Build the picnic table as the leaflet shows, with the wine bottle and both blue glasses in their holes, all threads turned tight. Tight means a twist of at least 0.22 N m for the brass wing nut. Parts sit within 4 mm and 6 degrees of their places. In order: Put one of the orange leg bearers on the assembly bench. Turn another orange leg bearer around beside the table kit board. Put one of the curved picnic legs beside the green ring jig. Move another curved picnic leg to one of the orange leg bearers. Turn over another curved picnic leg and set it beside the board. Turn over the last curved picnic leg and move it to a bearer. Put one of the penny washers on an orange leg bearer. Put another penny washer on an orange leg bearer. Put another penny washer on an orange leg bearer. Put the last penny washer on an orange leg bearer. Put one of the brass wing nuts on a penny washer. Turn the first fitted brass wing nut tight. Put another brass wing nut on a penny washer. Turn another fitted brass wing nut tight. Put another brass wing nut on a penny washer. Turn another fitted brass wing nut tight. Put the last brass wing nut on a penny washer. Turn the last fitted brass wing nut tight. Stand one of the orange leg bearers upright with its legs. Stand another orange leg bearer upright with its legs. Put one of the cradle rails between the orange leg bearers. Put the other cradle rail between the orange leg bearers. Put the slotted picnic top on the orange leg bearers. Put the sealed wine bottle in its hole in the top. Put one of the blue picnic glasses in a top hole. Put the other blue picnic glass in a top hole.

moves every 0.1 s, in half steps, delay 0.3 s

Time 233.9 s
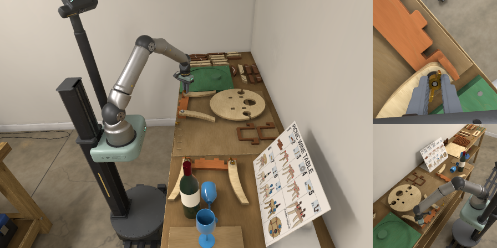C538 R482717619495600500423496564016e438609559

R498504499496612500500
R498502499494612501500
R498502499494612501500
R498502499494610501500
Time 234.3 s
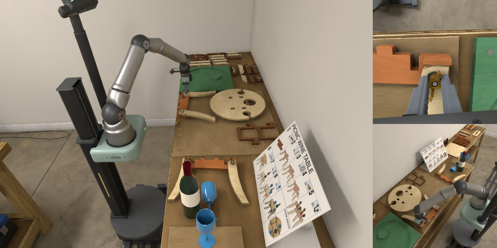C538 R482717619496600501508500600016e431609564

R498502499496610500500
R498502499496612500500
R498502499494612501500e468518527
R500502500494612501500
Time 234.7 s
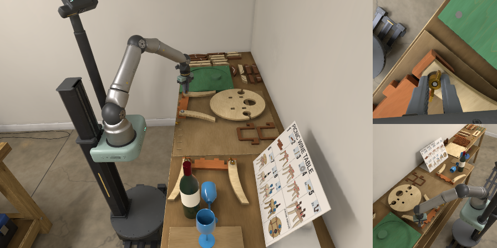C538 R482717618496600501580503560016e426611568

R500502500496604500500
R500502500498564499500
hold
R500502500500504500500
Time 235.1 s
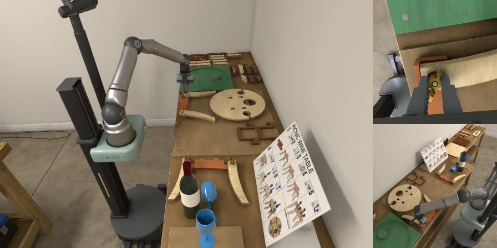C538 R482717618496600500598504479016e419614573

hold
hold
R500502500500498500537
hold
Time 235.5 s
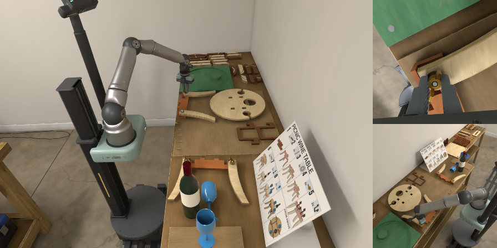C538 R482717618496600501592504461016e417615575

hold
hold
hold
hold
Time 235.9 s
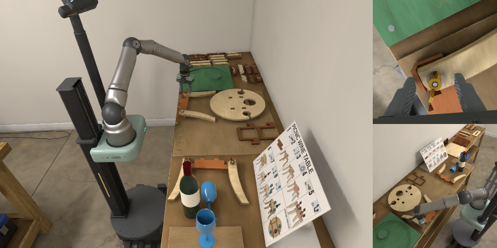C538 R482717618496600500592504462053e417615575

R500500500500492500500
R500500500502454501500
R500500500503412499500
R500500500506394499500
R499498502504390500500
R500498500503390499500
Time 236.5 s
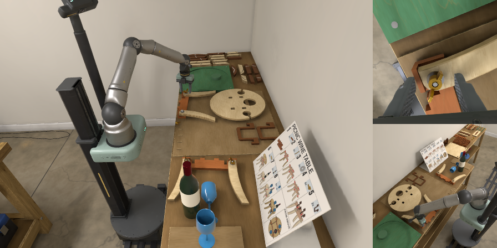C538 R482718618496600500597504476053e418615574

R502500501504390500500e522490481
R500500500504390500500
R500500500504390500500
R500498500504390500500
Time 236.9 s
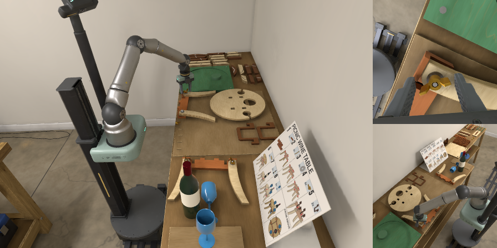C538 R482717618496600500583503556053e424611569

R502498501506392499500
R500500500506390499500
R498500499504390500500
R500500500503390499500
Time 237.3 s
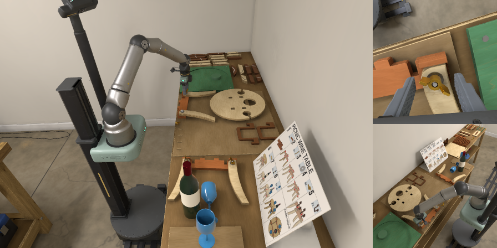C538 R482717618496600500514500599053e430610565

R500500500503390499500
R500500500504390500500
R500500500504392500500e524502482
R500500500504392500500
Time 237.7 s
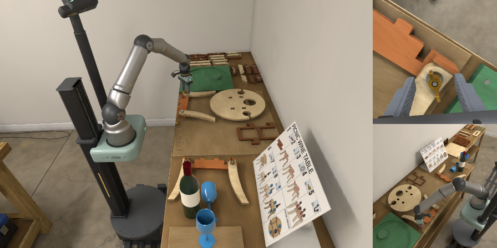C538 R482717618496600501444497583053e437608560

R499500502504390500500
R503500499506390499500
R500500500506390499500
R498500499504390500500
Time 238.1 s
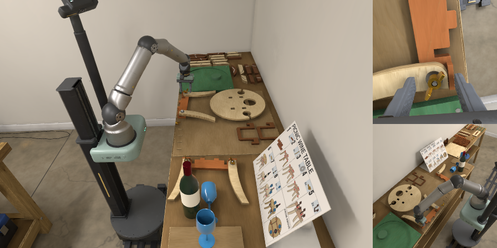C538 R481717619496600500400496503053e442609555

R500502500504390500500
R500500500506392499500
R500500500506392499500
R500500500504390500500e522510484
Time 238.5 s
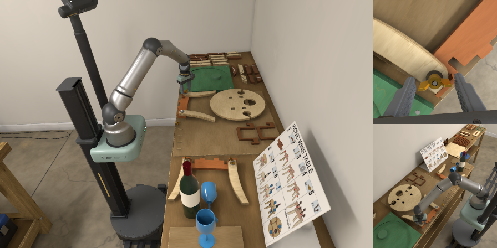C538 R481717619496600500425497434053e449610550

R500500500503398499500
R499500502503436499500
hold
hold
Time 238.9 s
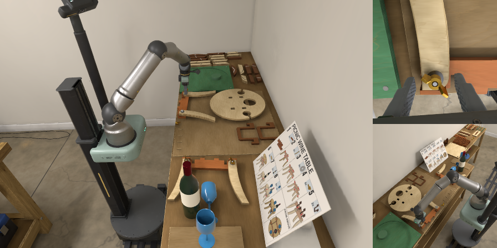C538 R482717618496600500498500400053e455613546

R500500500500500500500
R500500500
R500500500500500500460
R498500499500500500460
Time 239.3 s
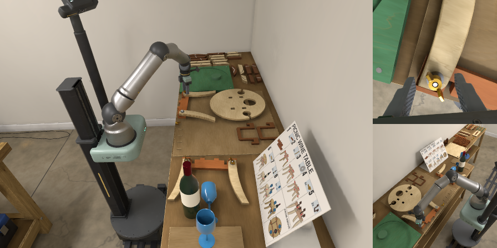C538 R482717619496600500536502407053e457614545

R499500497501498498467
hold
R500500500500508500500
R500500500499548502500
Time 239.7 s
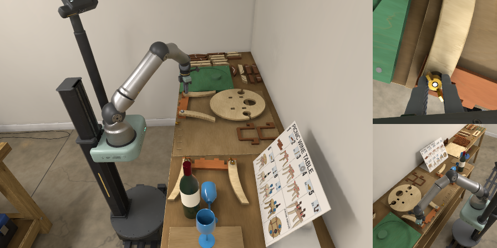C538 R482717619496600500537502407016e457613545

R500500500497588501500
R500500500496606500500
R500500500494610501500
R500500500496610502500
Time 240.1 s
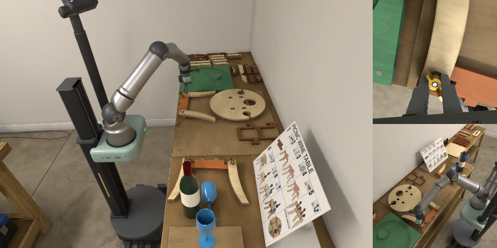C538 R482717618496600501523502403016e456613545

R500500500496610500500
R500500500496610500500
R500500500494610501500
R502500501494610501500
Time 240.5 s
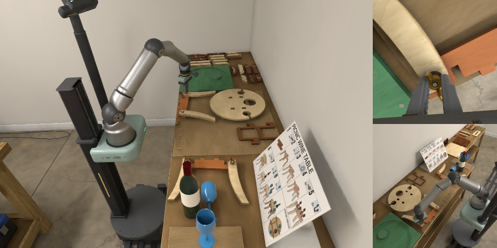C538 R482717618496600501444498417016e450610549

R500500500496610500500
R500500500496610500500
R500500500496610502500
R500500500496610502500e468500524
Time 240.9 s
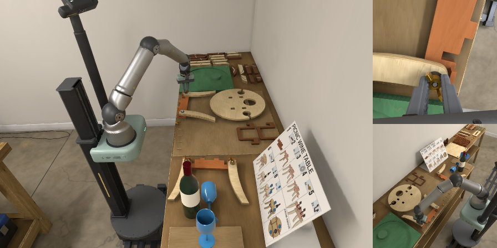C538 R482717618496600500403496477016e444609554

R500500500496610500500
R500500500496610500500
R500500500497610501500
R500500500494610501500
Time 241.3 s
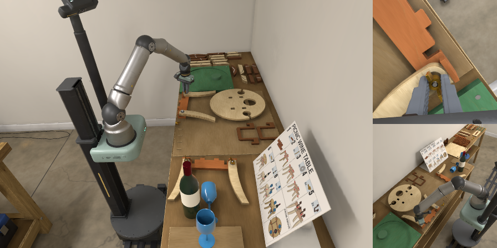C538 R482717618495600501425496566016e437609559

R500500500494610501500
R500500500497610501500
R500500500496610500500
R500500500496610500500
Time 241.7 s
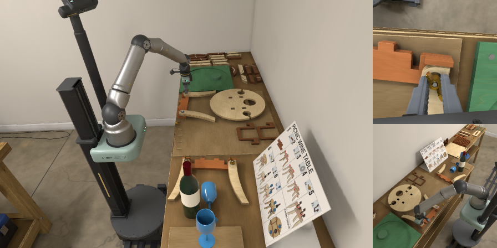C538 R482717618496600501489499599016e431609564

R500500500496610500500
R500500500496610502500
R500500500497610501500e469516525
R500500500496610500500
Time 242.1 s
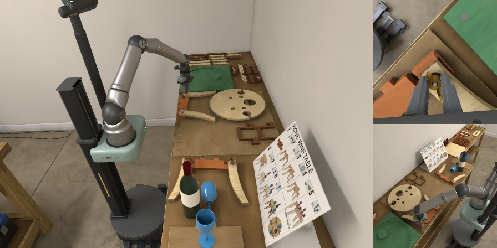C538 R482717618496600501574503567016e425611568

R498500499496602500500
R500500500497564501500
hold
hold
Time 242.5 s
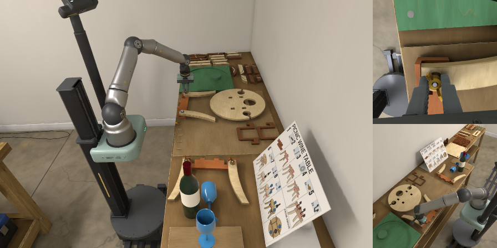C538 R482717618496600501599504489016e419614573

hold
R500500500500500500537
hold
hold
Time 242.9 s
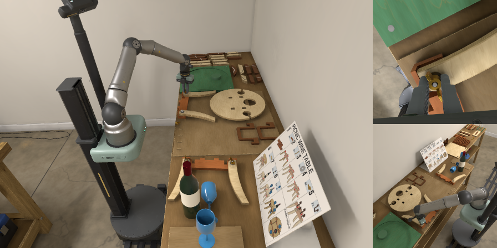C538 R482717618496600501592504461016e417615575

hold
hold
hold
R500500500500474500500
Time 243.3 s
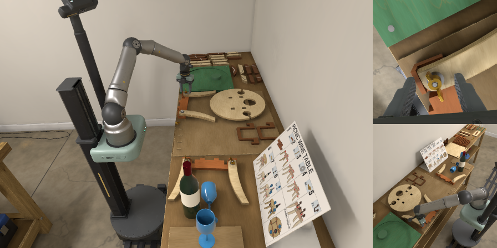C538 R482717618496600501592504461053e417615575

R500500500503430499500
R500500500504400500500
R500498500504390500500
R502498501506388499500
R500500500506390499500
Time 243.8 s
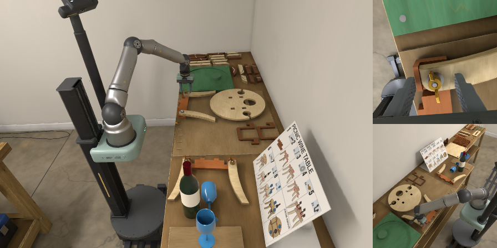C538 R482718618496600501600504496053e419614573

R500500500504390500500
R500500500503388499500
R500500500503390499500e521492482
R498500499504390500500
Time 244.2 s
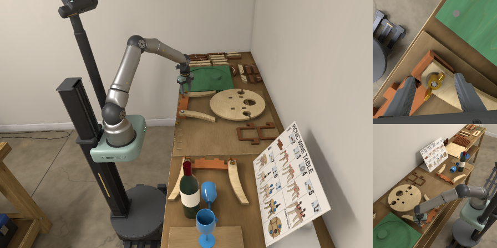C538 R482717618496600501569502572053e425611568

R500500500504390500500
R503500499506388499500
R500500500506388499500
R498500499504390500500
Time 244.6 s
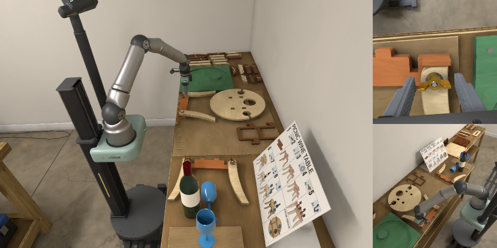C538 R482717618496600500492499600053e431609564

R500500500504390500500
R500500500503390499500e522502484
R500500500503390499500
R500500500504390500500
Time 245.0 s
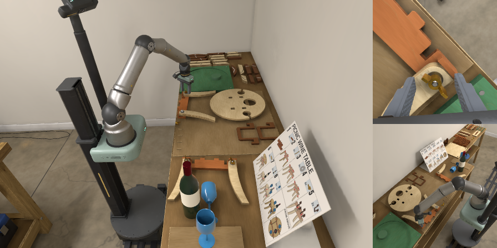C538 R482717618496600501426496567053e438608559

R501500498504390500500
R500500500506390499500
R499500502506390499500
R500500500504388500500
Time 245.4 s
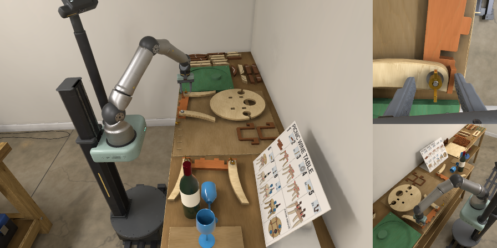C538 R482717618496600500402496478053e444609554

R500500500504388500500
R500500500506390499500e524508482
R500502500503416499500
R500500500500460500500
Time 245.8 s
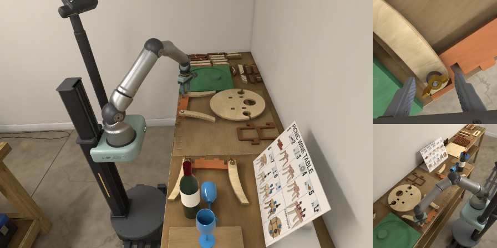C538 R482717618496600500443498418053e450611549

hold
hold
hold
R500502500503500499460
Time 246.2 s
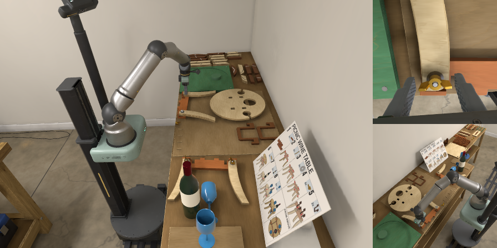C538 R482717618496600500500500400053e454612547

R498502499503500499460
R498500499500502500460
R500500500500510500490
R500500500499548502490
R500500500497588501490
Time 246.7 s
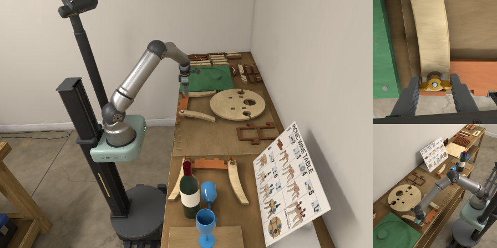C538 R482717618496600501500501400041e454612546

R500500500496606500500
R500500500494610501500
R500500500497612501500
R500500500496610500500
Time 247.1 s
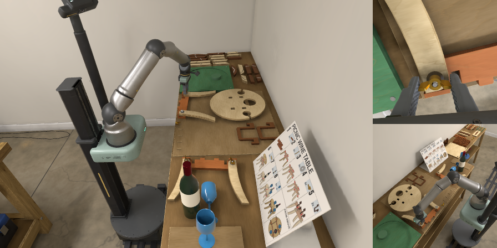C538 R482717618496600501474500403041e452611548

R500500500494610501500
R500500500494610501500
R500500500496610500500e467498526
R499500502496612500500
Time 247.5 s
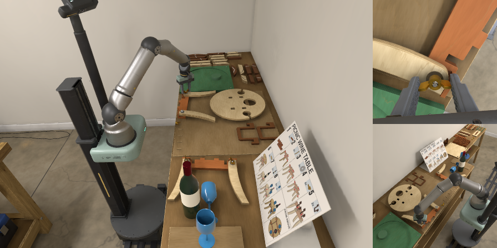C538 R482718618496600501411497455041e445609553

R500500500496610502500
R500500500496610502500
R500500500496610500500
R500500500496610500500
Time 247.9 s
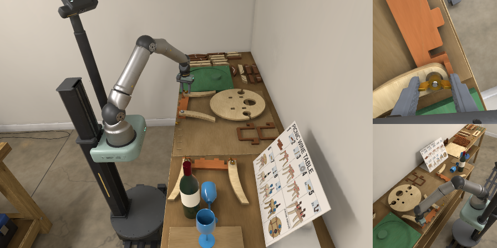C538 R482718618496600500412497547041e439609558

R500500500496612502500
R500500500496612502500
R500500500496610500500e468506524
R500500500496610500500
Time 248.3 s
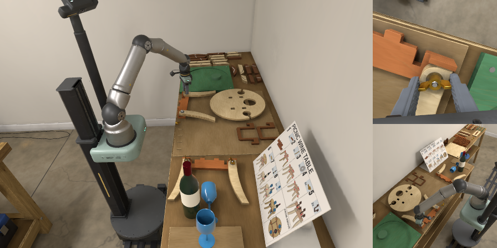C538 R482718618496600500467499594041e433609562

R500500500496610500500
R500500500496610500500
R500500500496610500500
R500500500496610500500
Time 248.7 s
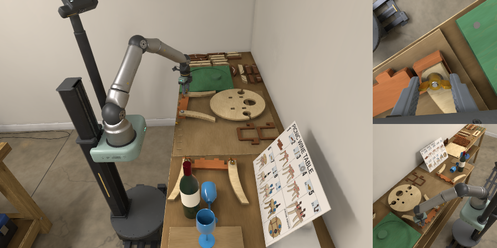C538 R482718618495600500558503581041e427611568

R500500500496612500500
R500500500497604501500e472516522
R500500500497564501500
hold
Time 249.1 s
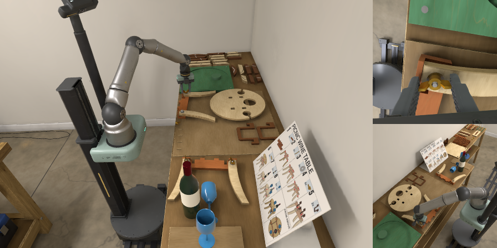C538 R482718618495600500599504510041e421613572

R500500500500502500500
hold
R500500500500500500512
hold
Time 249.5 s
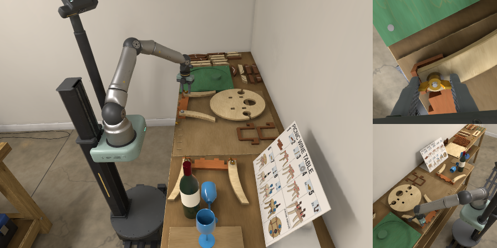C538 R482718618495600501592504462041e417616575

hold
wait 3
R500500500500492500500
R500500500503454499500
R500500500504412498500
